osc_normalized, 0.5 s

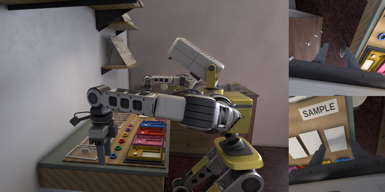R 384 -515 55, 0 0 -100, -7 -100 0, 66. L 473 369 138, -1 0 -100, -7 -100 0, 46. Base. Camera 296 911 479, 8 -97 -24, -100 -8 -2

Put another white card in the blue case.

[0.000, 0.006, -0.151, 0.000, 0.000, 0.000, -0.20, 0.000, 0.000, 0.000, 0.000, 0.000, 0.000, 0.17, 0.000, 0.000, 0.000]
